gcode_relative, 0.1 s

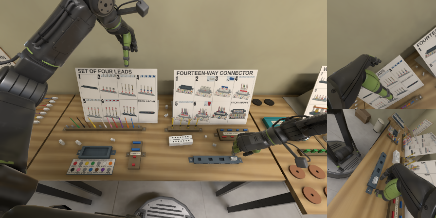R 369 -307 856, 4 -2 -100, -5 100 -2, 19, tips 15 23 125, 15 71 126, 7 43 74, -10 41 66, -21 39 59. L 580 186 1180, 0 0 -100, -100 0 0, 96, tips 15 12 123, 21 -106 124, 4 -106 125, -13 -107 122, -28 -104 102. Base. Head 6 49. Camera 102 7 1428, 65 7 -75, 10 -99 0

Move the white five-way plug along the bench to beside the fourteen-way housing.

T1 G91 G1 X3.3 Y-10.1 Z4.9 A-0.6 B-0.8 C-2.2 S19.7
